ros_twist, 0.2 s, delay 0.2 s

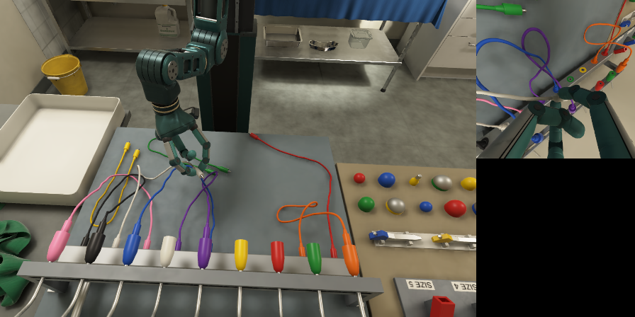R 486 -33 996, 56 43 -71, 53 47 71, 21, tips 0 29 106, 12 7 150, -11 7 149. Base. Camera 860 67 1526, -61 0 -79, -3 100 3

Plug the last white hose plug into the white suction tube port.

twist: {linear: {x: 0.216, y: -0.047, z: -0.011}, angular: {x: 0.02, y: 0.29, z: -1.24}}
gripper: {position: 0.006}
thumb: {thumb_x: 0.000, thumb_y: 0.000, thumb_z: 0.000}
index: {index_x: 0.000, index_y: 0.000, index_z: 0.000}
middle: {middle_x: 0.000, middle_y: 0.000, middle_z: 0.000}
cmd_vel: {linear: {x: 0.000, y: 0.000}, angular: {z: 0.00}}
